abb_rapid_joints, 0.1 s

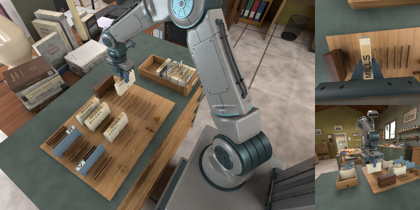R joints 32 40 25 91 -22 53 -89, 599 -148 117, 0 -1 -100, -100 1 0, 20. Torso joints 566. Base. Camera 156 260 697, 32 -50 -81, -86 -52 -2
MoveAbsJ [32.4,40.4,25.5,91.4,-21.5,53.0,-88.7], vmax, fine, tool0;
g_MoveTo 19.9;
Set_torso [565.7];
Set_base [0.0,0.0,0.0];

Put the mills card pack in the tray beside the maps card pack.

MoveAbsJ [37.2,39.6,25.0,90.5,-21.6,54.4,-93.6], vmax, fine, tool0;
g_MoveTo 0.3;
Set_base [0.2,-0.1,0.0];
